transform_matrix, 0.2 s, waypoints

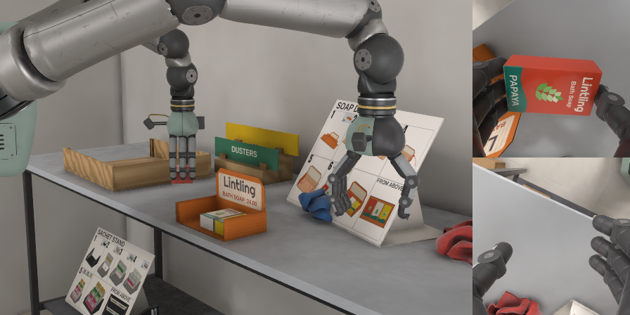R 619 -460 172, -1 -1 -100, -71 71 0, 79, tips 0 -49 145, 23 48 147, 0 48 147, -23 47 147. L 511 229 107, 0 0 -100, 32 95 0, 81, tips 0 50 145, 23 -49 147, 0 -49 147, -23 -49 147. Base. Camera 35 -1355 453, 36 91 -19, 93 -36 0
right matrix: -0.706 -0.708 -0.007 0.619 -0.708 0.706 -0.006 -0.460 0.009 0.001 -1.000 0.172; gripper: 0.079; thumb: 0.000 -0.049 0.145; index: 0.023 0.048 0.147; middle: 0.000 0.048 0.147; ring: -0.023 0.047 0.147
left matrix: -0.947 0.322 -0.001 0.511 0.322 0.947 0.004 0.229 0.002 0.004 -1.000 0.107; gripper: 0.081; thumb: 0.000 0.050 0.145; index: 0.023 -0.049 0.147; middle: 0.000 -0.049 0.147; ring: -0.023 -0.049 0.147
base: 0.000 0.000 0.000

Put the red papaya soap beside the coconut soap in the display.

right matrix: -0.706 -0.708 -0.006 0.619 -0.708 0.706 -0.006 -0.460 0.008 0.000 -1.000 0.173; gripper: 0.080; ring: -0.023 0.048 0.147
left matrix: -0.759 0.652 0.001 0.489 0.652 0.759 0.005 0.206 0.003 0.004 -1.000 0.111; gripper: 0.065; thumb: 0.000 0.029 0.143; index: 0.023 -0.038 0.147; middle: 0.000 -0.038 0.147; ring: -0.023 -0.037 0.147
